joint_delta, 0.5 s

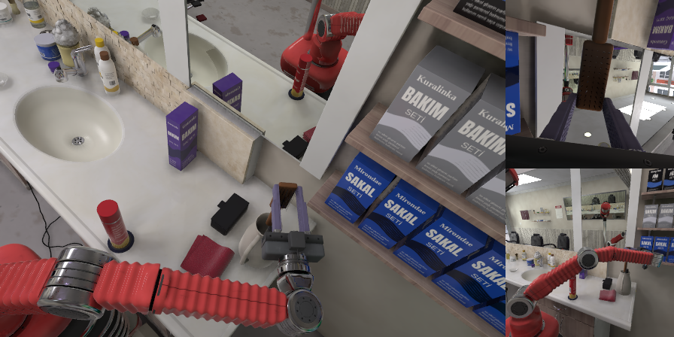R joints 55 49 48 92 96 83, 645 -426 1246, 76 64 5, -64 77 1, 47. Camera 203 -542 1853, 56 28 -78, 62 -77 17

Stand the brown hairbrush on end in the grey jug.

R495523582485498394490
